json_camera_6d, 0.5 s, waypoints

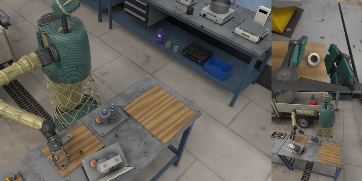R -438 432 1477, 34 93 11, -85 36 -39, 55. Base. Camera 1455, 5 -69 -72
{"arm": {"position": [-0.438, 0.432, 1.477], "rotation": [0.405, -0.036, -0.914, -0.849, 0.356, -0.390], "gripper": 0.055}, "base": [0.000, 0.000, 0.000]}

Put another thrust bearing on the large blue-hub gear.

{"arm": {"position": [-0.442, 0.444, 1.484], "rotation": [0.403, -0.038, -0.915, -0.851, 0.352, -0.389], "gripper": 0.055}, "base": [0.000, 0.000, 0.000]}
